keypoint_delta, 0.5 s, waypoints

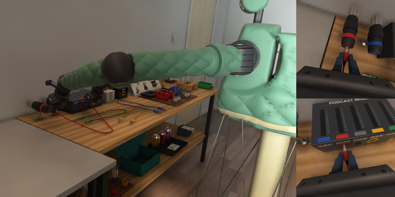R -324 549 1663, -47 77 42, 53 -13 84, 17. L -466 521 1439, -45 82 36, 53 -8 85, 17. Camera 607, 3 28 96, 100 -9 0

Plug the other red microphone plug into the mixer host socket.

R501500504507498514489502485 L499500500489501485508498514
